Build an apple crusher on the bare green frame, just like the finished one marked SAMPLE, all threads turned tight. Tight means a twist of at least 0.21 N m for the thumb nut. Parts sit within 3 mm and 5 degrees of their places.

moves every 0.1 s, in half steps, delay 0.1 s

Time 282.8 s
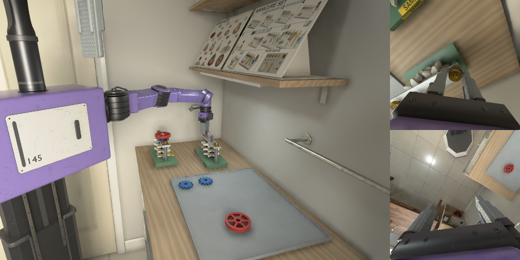C518 R465504312500600500555500583094e394482339 L520614584500600500544500590029e462548524

hold
hold
L500500500500500500493
L500500500500500500504
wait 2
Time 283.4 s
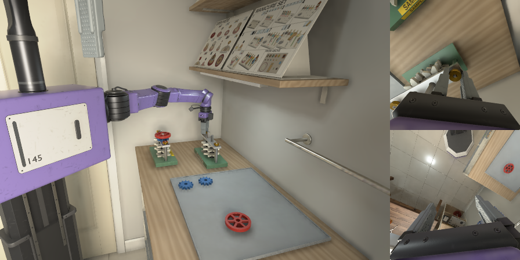C518 R465504312500600500555500583094e394482339 L520614584500600500544500590029e462549524

hold
hold
L500500500500546500500e500492500
L500500500500594500500
L500500500500632500500
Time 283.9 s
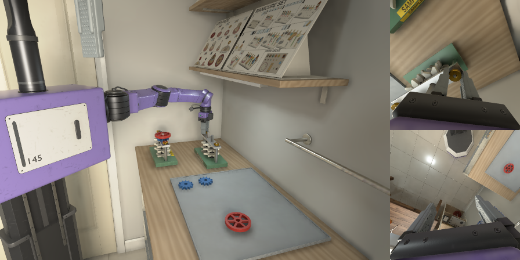C518 R465504312500600500555500583094e394482339 L520614584500600500560500580029e462548524

L500500500500644500500
L500500500500648500500
L500500500500648500500
L500500500500648500500
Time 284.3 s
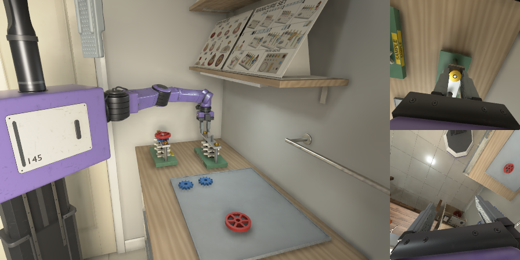C518 R465504312500600500555500583094e394482339 L520614584500600500599500510029e462548524

L500500500500648500500
L500500500500648500500
L500500500500648500500
L500500500500648500500
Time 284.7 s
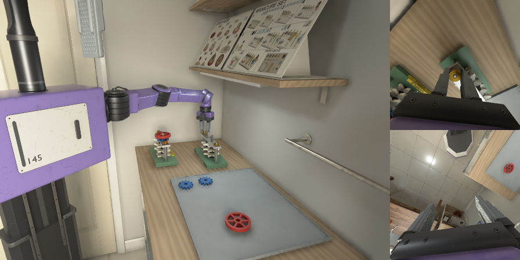C518 R465504312500600500555500583094e394482339 L520614584500600500574500433029e462548524

L500500500500648500500
L500500500500650500500
L500500500500650500500
L500500498500648500500e498494502
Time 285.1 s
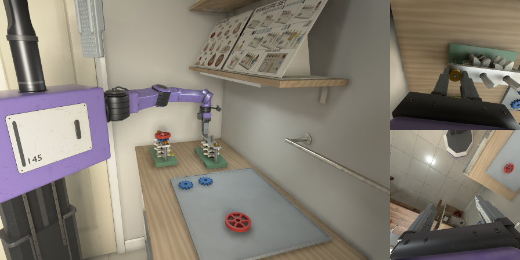C518 R466504312500600500555500583094e394482339 L520614584500600500500500400029e462548524

L500500498500648500500
L500500498500648500500
L500500498500648500500
L500500500500648500500
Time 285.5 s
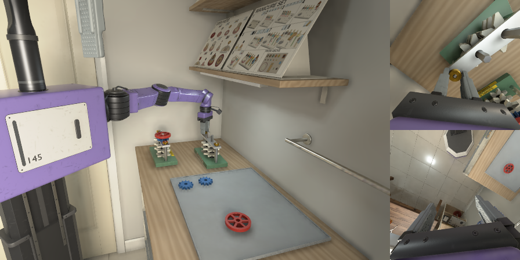C518 R466504312500600500555500583094e393482340 L520614584500600500426500433029e462547524

L500500500500640500500
L500500500500602500500
L500500498500558500510
L500500498500522500509
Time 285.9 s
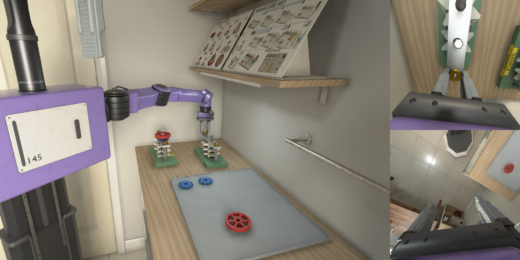C518 R466504312500600500555500583094e393482340 L520614584500600500400500491037e462547524

hold
hold
L500500500500492500500
L500500500500454500500
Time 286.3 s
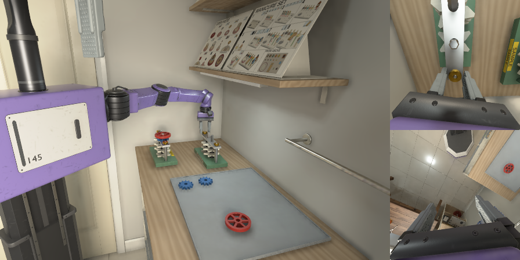C518 R466504312500600500555500583094e393482340 L520614584500600500400500493038e462547524

L500500500500410500500
L500498500500374500500
Re500502500 L498498500500360500500e502496498
L500498500500356500500
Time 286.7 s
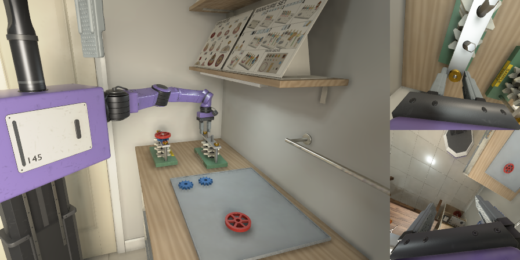C518 R466504312500600500555500583094e393482340 L520614584500600500420500439038e462548524

L500500500500356500500
L500500500500356500500
L500500500500356500500
L498500500500356500500
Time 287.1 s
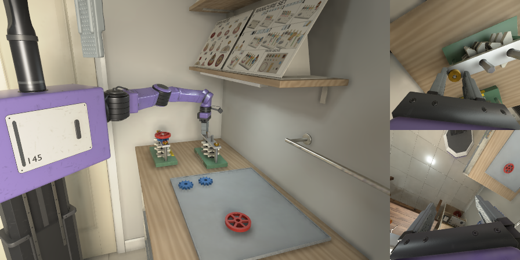C518 R466504312500600500555500583094e394482340 L520614584500600500489500401038e463547524

L498500500500356500500
L498500500500356500500
L500498500500356500500
Re500502500 L500498500502356500500e500496500
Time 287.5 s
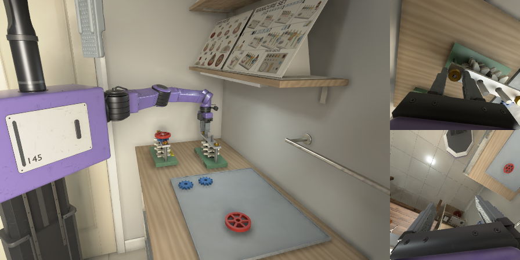C518 R466504312500600500555500583094e394482340 L520614584500600500565500424038e462548524

L500500500502356500500
L500500500500356500500
L500500500500356500500
L500500500500356500500
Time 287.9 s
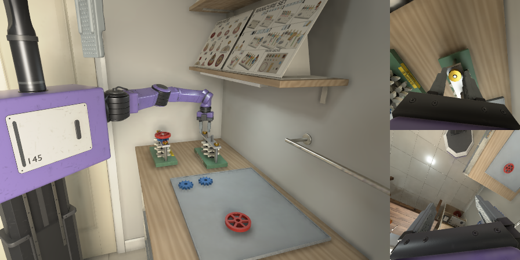C518 R466504312500600500555500583094e394482339 L520614584500600500600500495038e462548524

L500500500500364500500
L500500500500402500500
L498498500500444500500
hold
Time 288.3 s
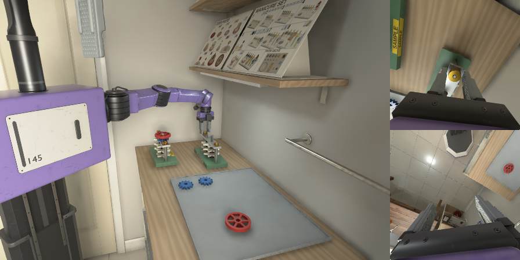C518 R466504312500600500555500583094e394482339 L520614584500600500584500554038e462548524

L498498498500496500462
L500500498
hold
hold
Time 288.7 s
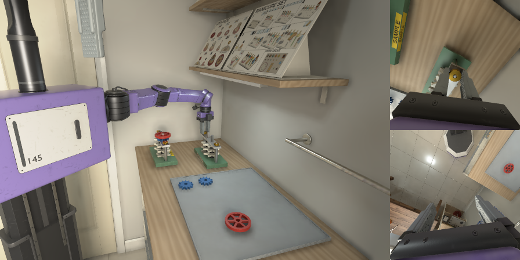C518 R466504312500600500555500583094e394482339 L520614584500600500583500556029e462548524

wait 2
L500500500500544500500
L500500500500588500500
L500500500500624500500
L500500500500636500500
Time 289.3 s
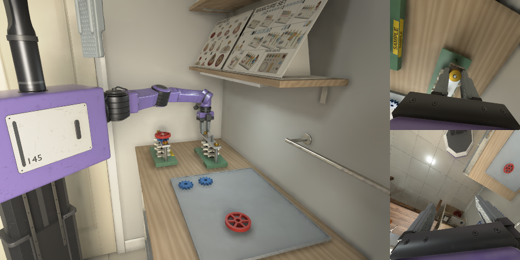C518 R465504312500600500555500583094e394482339 L520614584500600500595500531029e462548524

L500500500500638500500
L500500500500640500500
Re500502500 L500500498500640500500e502492500
L500500498500640500500
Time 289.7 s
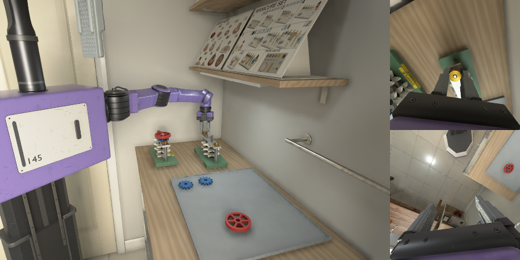C518 R465504312500600500555500583094e394482339 L520614584500600500590500456029e462548524

L500500498500640500500
L500500498500640500500
L500500500500638500500
L500500500500638500500
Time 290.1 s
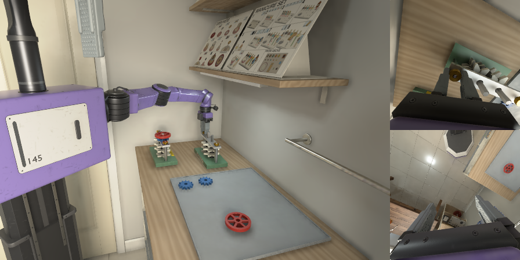C518 R466504312500600500555500583094e394482339 L520614584500600500531500405029e462547524

L500500500500638500500
L500500500500636500500
L500500500500620500500
L500500500500598500500
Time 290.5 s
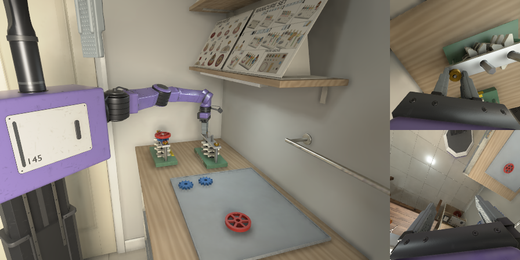C518 R465504312500600500555500583094e394483339 L520614584500600500456500410029e462547524

L500500500500572500500
L500500500500552500500
L500500500500534500500
L500500500500524500500
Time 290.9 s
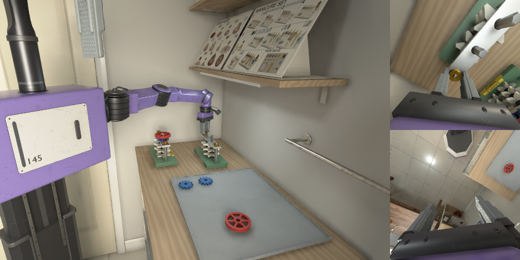C518 R465504312500600500555500583094e394482339 L520614584500600500424500435029e462548524

L500500500500516500500
L500500500500514500500
hold
hold
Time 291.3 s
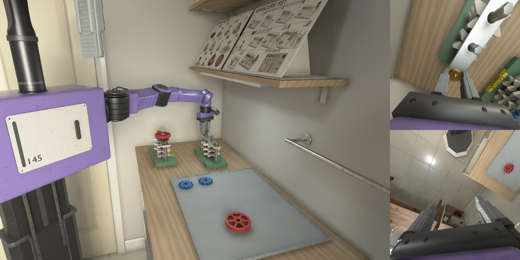C518 R465504312500600500555500583094e394482339 L520614584500600500418500443029e462548524

hold
hold
L500500500500530500500
L500500500500556500500
L500500500500568500500
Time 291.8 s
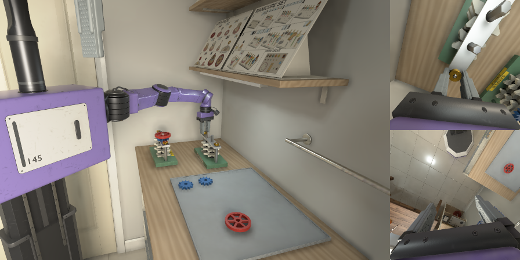C518 R465504312500600500555500583094e394482339 L520614584500600500414500449029e462548524

L500500500500558500500
L500500500500542500500
L500500500500528500500
L500500500500516500500
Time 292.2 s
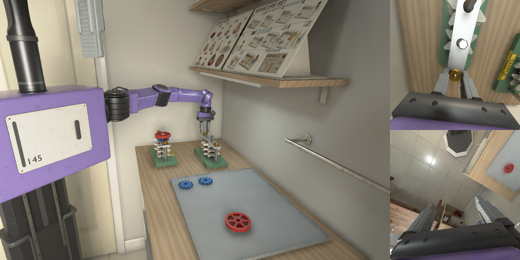C518 R465504312500600500555500583094e394482339 L520614584500600500402500478029e462548524

hold
hold
hold
L500500498500516500500
L500500498500528500500
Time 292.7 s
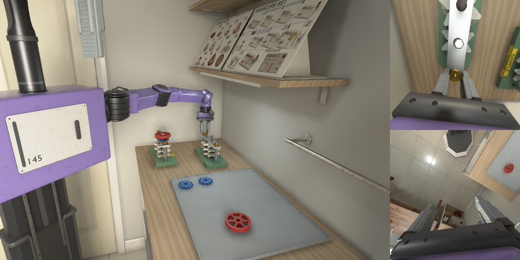C518 R466504312500600500555500583094e394482339 L520614584500600500401500483028e462548524

L500500500500532500500
L500500500500528500500
L500500500500520500500
L500500500500516500500
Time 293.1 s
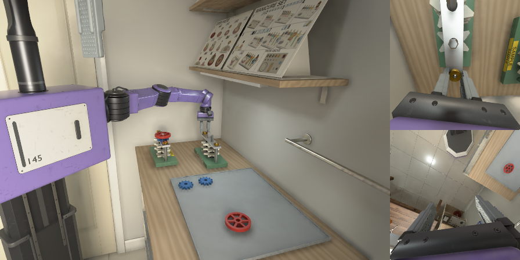C518 R465504312500600500555500583094e394482339 L520614584500600500400500498029e462548524

hold
hold
hold
hold
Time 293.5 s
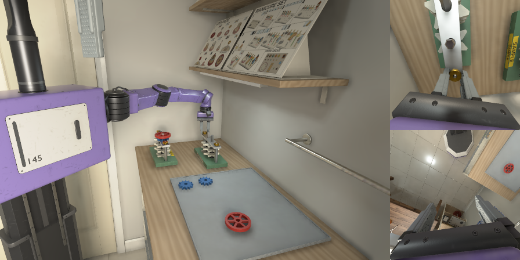C518 R466504312500600500555500583094e394482339 L520614584500600500400500502029e463548524

L500500500500502500510
hold
hold
hold
hold
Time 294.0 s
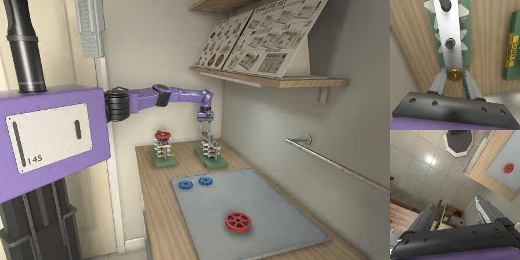C518 R466504312500600500555500583094e394483339 L520614584500600500400500503039e463548524

hold
L500472500
Re500500498 L498446498e485472506
L495426489500498502500e471458509
L493426477502494504500
L486446450505484511500
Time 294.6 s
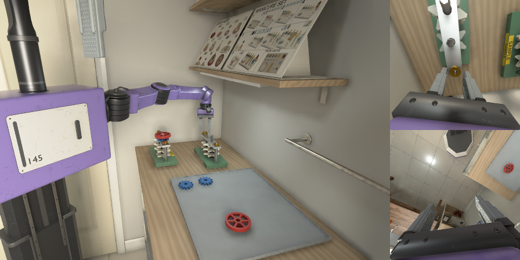C518 R466504312500600500555500583094e394483339 L520607584499600500400499502039e459543526

L478468425506474517500
L473490406510466521500
L470498398509462523504
L466502391511460525500
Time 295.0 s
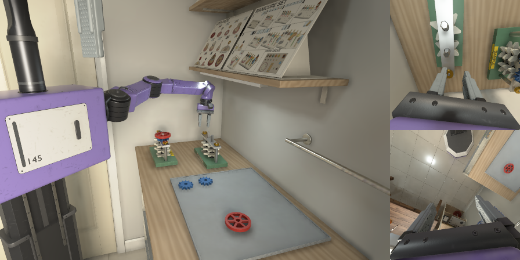C518 R465504312500600500555500583094e394483339 L516601572490599504401491488041e449536528

L467504385511458525510
L466508375512458521500
L469514366512458518510
L476522360509462511500
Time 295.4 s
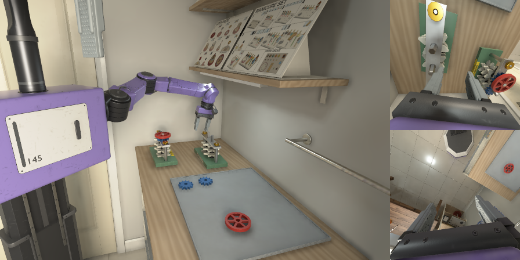C518 R466504312500600500555500583094e394483339 L511602554477597507408480465062e444533529

L484530359507468505511
L494542360504474496500
L504554364501480490504e500524504
L515566367498486482500
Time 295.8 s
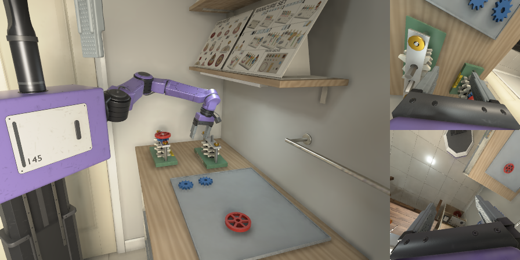C518 R465504312500600500555500583094e394483339 L509607531474596507416481448078e442536530

L523574372495490475500
L529580374492496469500
L530582379490498467500
L529582385490500469500
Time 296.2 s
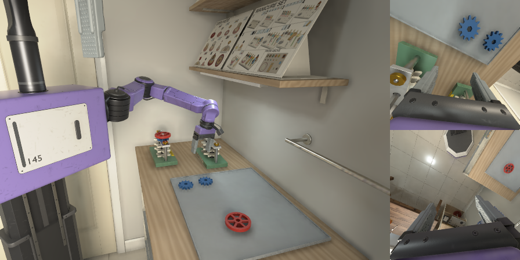C518 R466504312500600500555500583094e394483339 L513619511486599504417491444078e443542530

L526580394491500475500
L520568414
L513552437
L508530463
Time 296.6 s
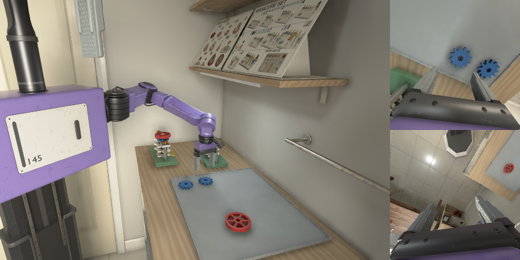C518 R465504312500600500555500583094e394483339 L517631495499600501417500445078e448547529

L502514482
L501504494
hold
hold
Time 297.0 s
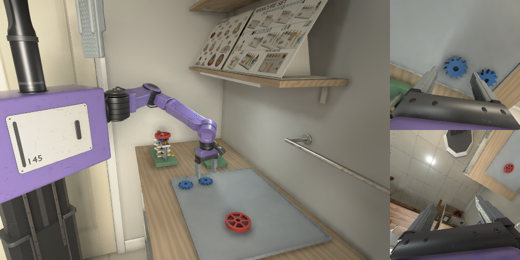C518 R466504312500600500555500583094e394483339 L517634491500600500417500445078e450547529

hold
L500520498
L498540496
L499552494
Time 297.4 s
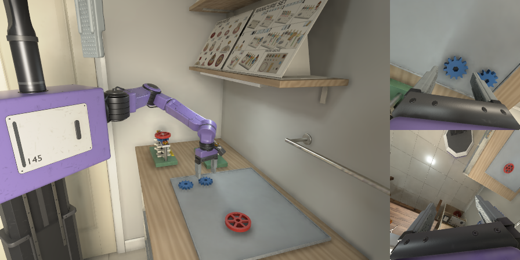C518 R465504312500600500555500583094e394483339 L517637491500600500417500445078e451548529

L500546496
L500532498500500498500
L500518500
hold
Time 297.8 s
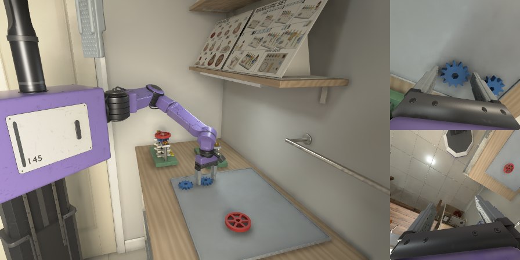C518 R466504312500600500555500583094e394483339 L517643491500600500417500445078e453549528

hold
hold
L500500500500500500460
L500500500500500500460
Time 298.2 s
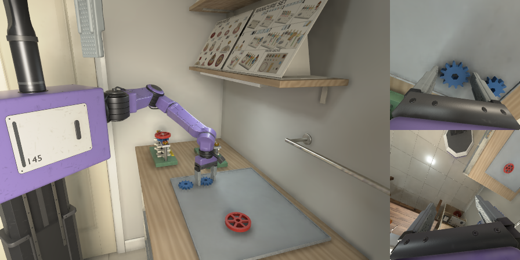C518 R466504312500600500555500583094e394483339 L517643491500600500417500445078e453549528

L500500500500500500460
L500500500500500500490
L500500500500500500490
L500500500500500500490
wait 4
L498474500
L500444502
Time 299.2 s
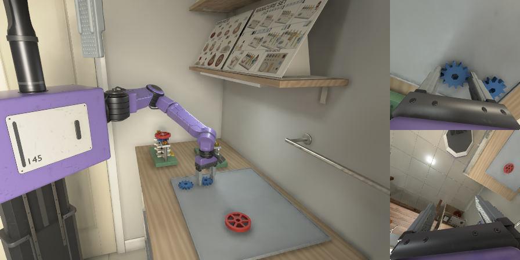C518 R466504312500600500555500583094e394483339 L517643491500600500417500445065e453549528

L499406506
L500382516500498500500
L503376530500494500500e457480507
L504384551500488502500e459476507
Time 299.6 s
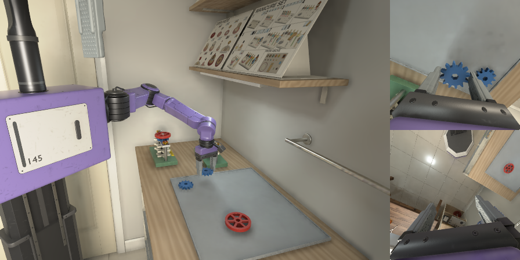C518 R465504312500600500555500583094e394483339 L518626493501600500417501444065e446547530

L507404575500482502500
L511422600500478502500
L512438618500474500500
L513450630500474500500
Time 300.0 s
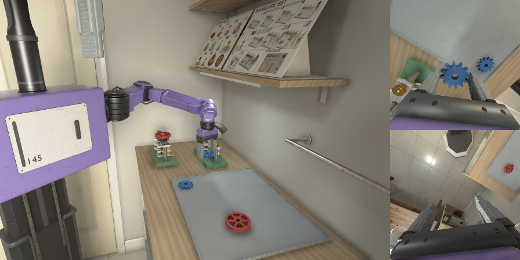C518 R466504312500600500555500583094e394482339 L519612507500600499424500435065e439544531

L512458636502474500500
L512460638502474500500
L512462636502474500500
L514462637502474500500
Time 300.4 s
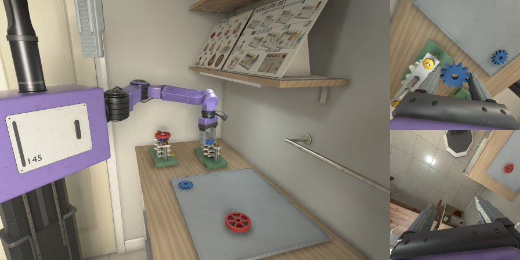C518 R466504312500600500555500583094e394482339 L521605529500600500435500424065e437542531

L512470638502474500500
L514478639502474500500
L512494636502478498500
L514508626502482498500
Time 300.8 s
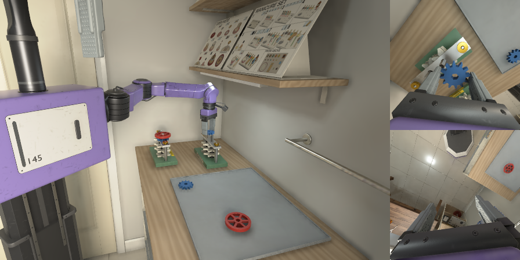C518 R465504312500600500555500583094e394482339 L523601552500600499446499416065e442541530

L510516604
L507518577
L505512545
L502506520
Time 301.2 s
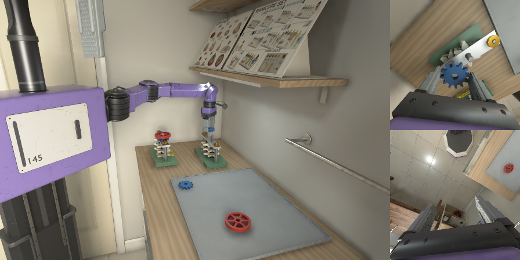C518 R466504312500600500555500583094e394482339 L525604566500600500450500413065e449543529

hold
hold
hold
hold
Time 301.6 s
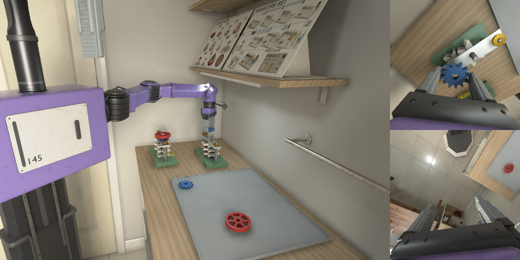C518 R466504312500600500555500583094e394482339 L525604567501600501450501413065e450543529

L500502500
L500506500500498500500
L500508500
L500510500
L500510500
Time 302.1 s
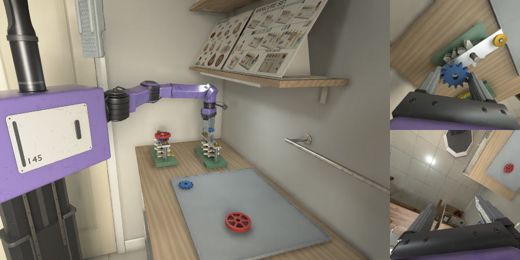C518 R466504312500600500555500583094e394482339 L525605567501600500451501413065e450544529

L500510500
L500512500
L500512500
L500512500
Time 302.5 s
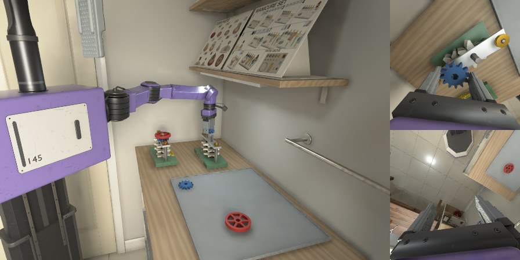C518 R466504312500600500555500583094e394482339 L525607567501600501451501413065e450544529

L500512500
L500512500
L500514500
L500514500
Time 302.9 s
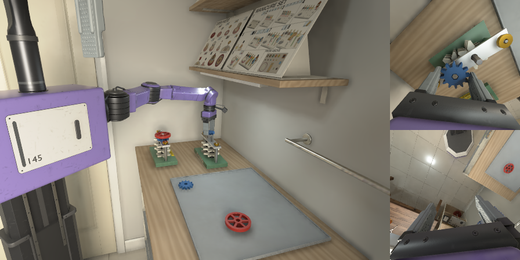C518 R466504312500600500555500583094e394482339 L525609567501600500451501413065e450545529

L498514500
L498514500
L498514500e502494498
L500514500e502494498
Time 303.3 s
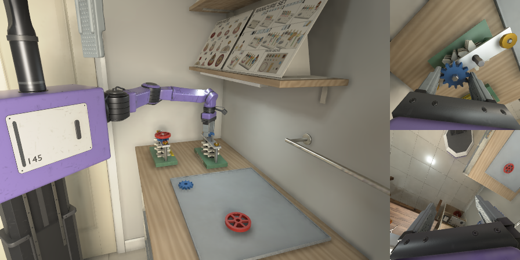C518 R466504312500600500555500583094e394482339 L525612567501600500451501413065e451546529

L500514500e502496498
L500512498e504502500
L500514498e502506500
L500510498
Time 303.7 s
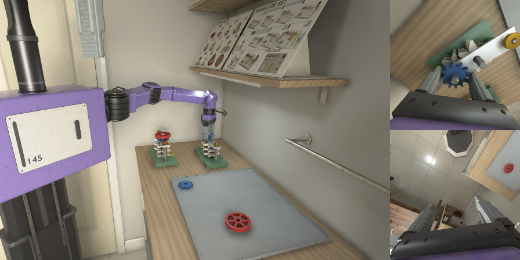C518 R466504312500600500555500583094e394482339 L525614567501600501451501413065e451545528

hold
L500502500500500500511
hold
hold
